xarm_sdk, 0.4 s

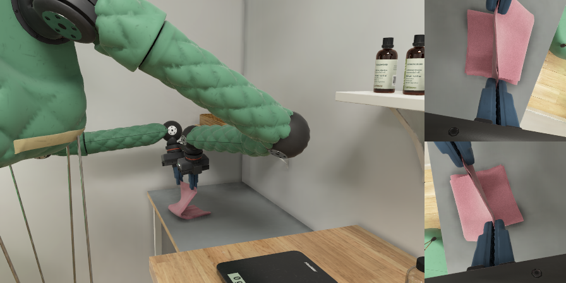R 710 11 923, 21 19 -96, 88 -46 10, 2. L 741 109 914, -8 -27 -96, -88 46 -6, 2. Base. Camera -360 -895 1360, 78 60 -18, 61 -80 0
right.set_servo_cartesian([710.5, 11.0, 923.0, 174.0, -15.5, 64.0])
right.set_gripper_position(17)
left.set_servo_cartesian([741.0, 109.1, 914.0, -176.7, -16.0, -118.5])
left.set_gripper_position(17)
base.move(0.0, 0.0, 0.0)

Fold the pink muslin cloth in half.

right.set_servo_cartesian([731.0, 0.7, 891.3, 174.9, -16.1, 64.7])
right.set_gripper_position(8)
left.set_servo_cartesian([761.2, 99.7, 884.8, -180.3, -16.4, -116.5])
base.move(-0.1, -0.1, 0.0)
